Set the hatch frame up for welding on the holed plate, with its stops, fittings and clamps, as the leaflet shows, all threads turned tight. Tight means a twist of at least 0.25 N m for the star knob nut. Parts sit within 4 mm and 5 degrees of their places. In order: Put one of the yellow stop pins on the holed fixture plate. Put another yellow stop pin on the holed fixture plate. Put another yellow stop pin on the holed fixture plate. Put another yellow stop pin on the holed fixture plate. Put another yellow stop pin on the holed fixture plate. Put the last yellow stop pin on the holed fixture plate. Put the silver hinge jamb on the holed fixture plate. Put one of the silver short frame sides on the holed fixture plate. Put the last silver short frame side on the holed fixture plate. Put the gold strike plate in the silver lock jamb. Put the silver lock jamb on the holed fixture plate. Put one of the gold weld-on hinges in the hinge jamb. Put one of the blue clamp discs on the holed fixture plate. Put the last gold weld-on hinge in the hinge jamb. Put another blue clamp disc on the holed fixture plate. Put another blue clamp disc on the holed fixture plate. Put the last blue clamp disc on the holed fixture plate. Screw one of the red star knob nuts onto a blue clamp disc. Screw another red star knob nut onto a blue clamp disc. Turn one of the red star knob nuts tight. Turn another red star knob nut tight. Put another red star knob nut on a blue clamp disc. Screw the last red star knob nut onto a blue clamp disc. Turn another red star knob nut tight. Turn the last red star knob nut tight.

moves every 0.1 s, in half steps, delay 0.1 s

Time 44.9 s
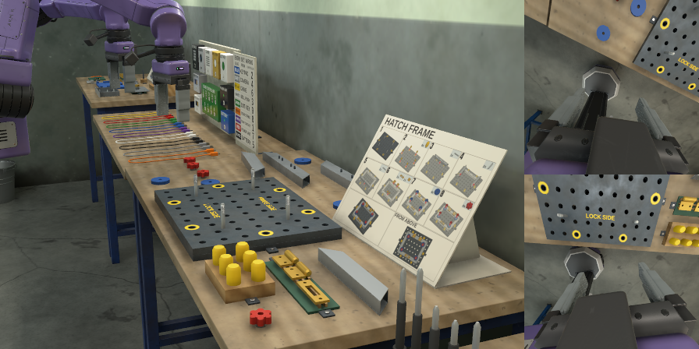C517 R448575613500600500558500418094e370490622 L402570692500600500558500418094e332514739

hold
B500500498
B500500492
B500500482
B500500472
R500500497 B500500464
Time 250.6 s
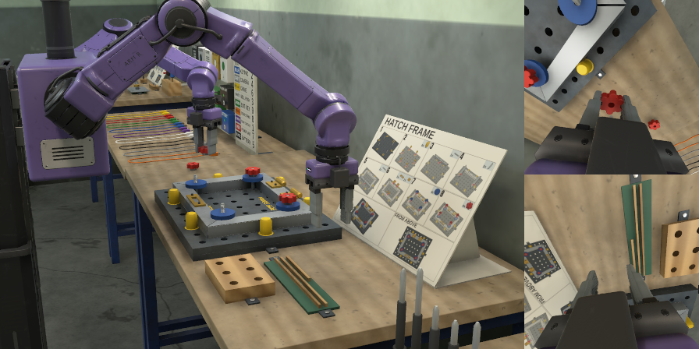C517 R534619553500600500406500466054e466516550 L458618696500600501414499552037e394534742

L532502323497444500500
L532502323497442500500
L532502323499442499500
L532502323499442499500
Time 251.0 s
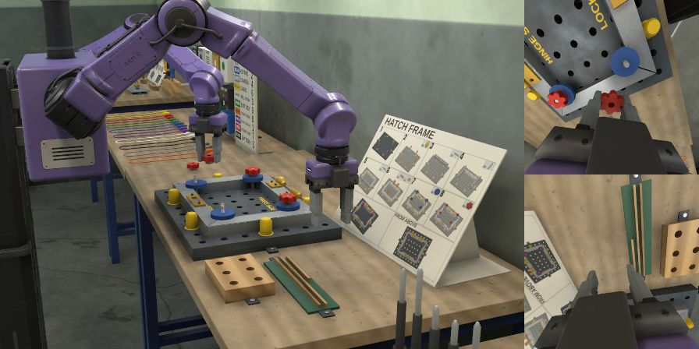C517 R535619553500600500406500466054e466516550 L463618670500600501403499524037e414532730

L532502323497444497500
L532502323496444498500
L532500323496442498500
L532500323497442500500
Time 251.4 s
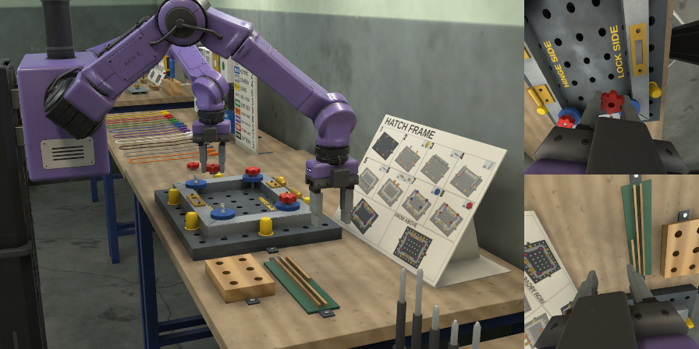C517 R535619553500600500406500466054e466516550 L467618647500600501400500499037e426533717

L534500322499442499500
L532500323499444499500
L529500334499448499500
L526502351497452497500
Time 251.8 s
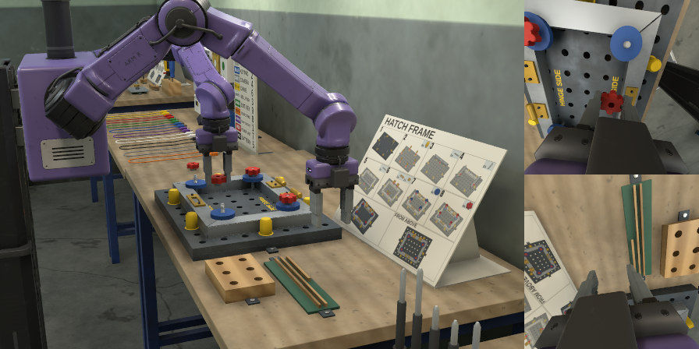C517 R535619553500600500406500466054e466516550 L472618621500600501405500469037e438537695

L520506383496462498500
L514510418496474498500
L509516454497484500500
L507518478499492499500
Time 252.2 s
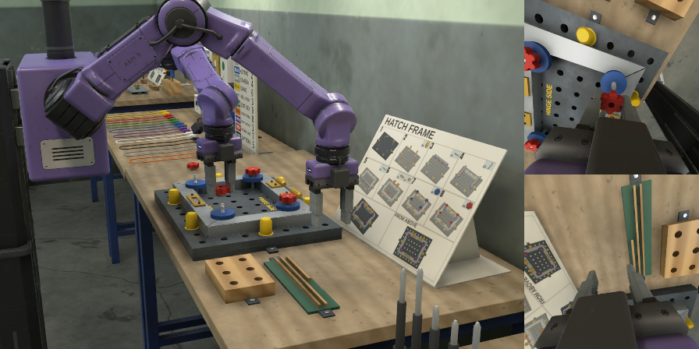C517 R535619553500600500406500466054e466516550 L475619603500600501413500451037e441541678

L503516492
hold
hold
hold
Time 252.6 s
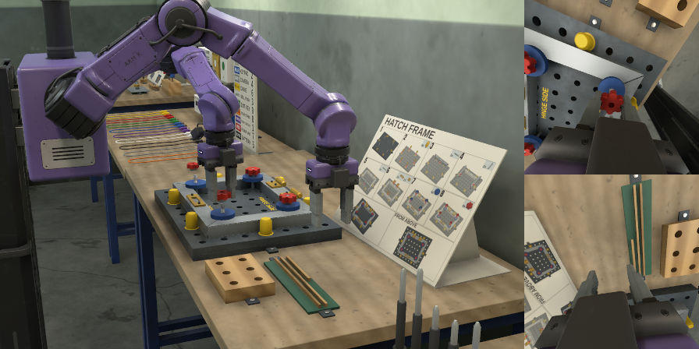C517 R535619553500600500406500466054e466516550 L476621601500600500414500449037e441543675

hold
L500500500
L501502499
L501506499
L500508500
L500512500
L500512500
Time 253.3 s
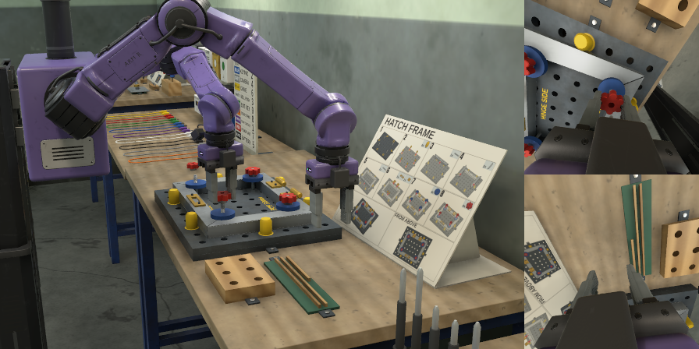C517 R535619553500600500406500466054e466516550 L476622601500600500414500449037e442544674

L500514500
L500514500
L500514500
L500512500
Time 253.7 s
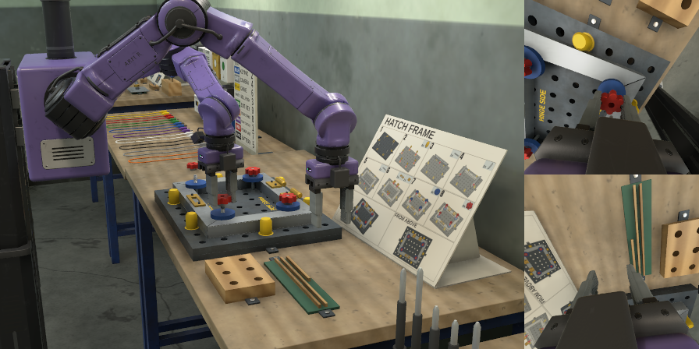C517 R534619553500600500406500466054e466516550 L476624601500600500414500449037e442545674

L500512500
L500512500
L500512500
hold
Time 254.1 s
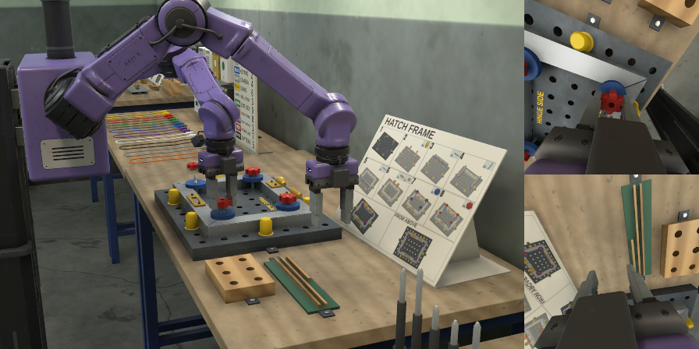C517 R534619553500600500406500466054e466516550 L476626601500600500414501449037e442546674

hold
hold
L500500500500546500500
L500500500500592500500
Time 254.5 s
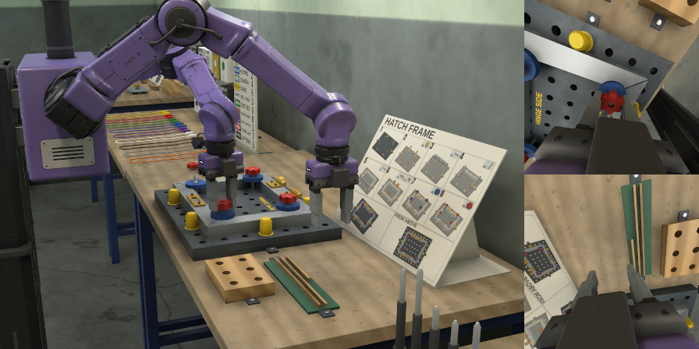C517 R534619553500600500406500466054e466516550 L476627601500600500414500449037e442546674

L500500500500632500500
L500500500500650500500
L500500500500656500500e499492496
L500500500500650500500
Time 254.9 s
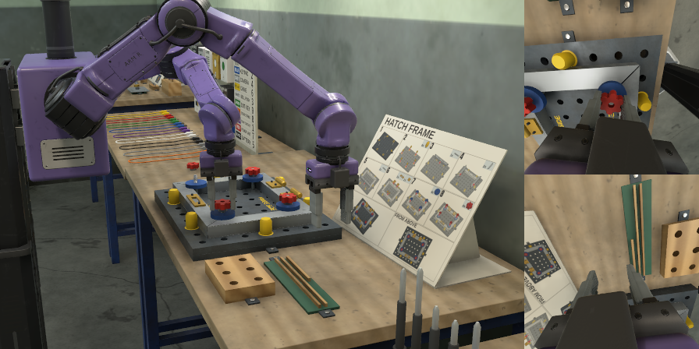C517 R535619553500600500406500466054e466516550 L476627601500600500400500501037e442546674

L500500500500612500500
hold
hold
L500500500500510500500
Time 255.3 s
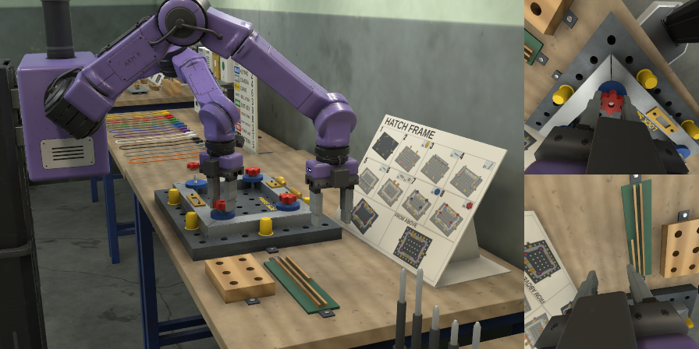C517 R535619553500600500406500466054e466516549 L476627601500600500422500563037e442545673

hold
hold
hold
L500500500500500500517
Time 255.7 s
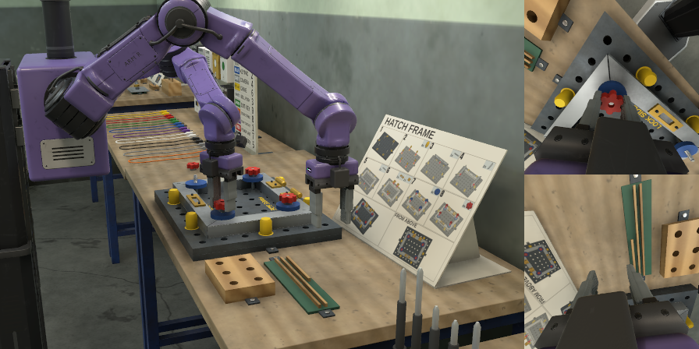C517 R534619553500600500406500466054e466516549 L476627601500600500424500565037e442545673

hold
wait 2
L500498500
L499484499
L499470501
